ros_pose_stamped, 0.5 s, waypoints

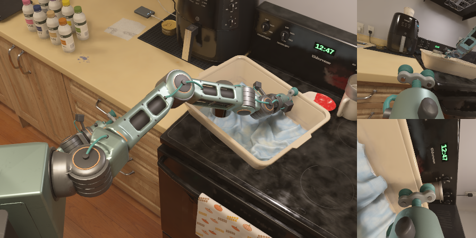R 480 -931 101, 51 -80 -32, 17 -27 95, 40. L 479 -298 76, 55 -82 12, -83 -56 0, 40. Camera -547 -385 1127, 68 -9 -73, -12 -99 0
right_pose: {position: {x: 0.4800, y: -0.9310, z: 0.1012}, orientation: {x: 0.780, y: 0.227, z: 0.166, w: 0.559}}
right_gripper: {position: 0.0400}
left_pose: {position: {x: 0.4789, y: -0.2980, z: 0.0763}, orientation: {x: 0.586, y: -0.311, z: 0.660, w: 0.352}}
left_gripper: {position: 0.0400}

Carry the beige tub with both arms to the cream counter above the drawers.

right_pose: {position: {x: 0.4824, y: -0.9354, z: 0.0987}, orientation: {x: 0.781, y: 0.227, z: 0.166, w: 0.558}}
left_pose: {position: {x: 0.4790, y: -0.2981, z: 0.0760}, orientation: {x: 0.586, y: -0.310, z: 0.660, w: 0.353}}
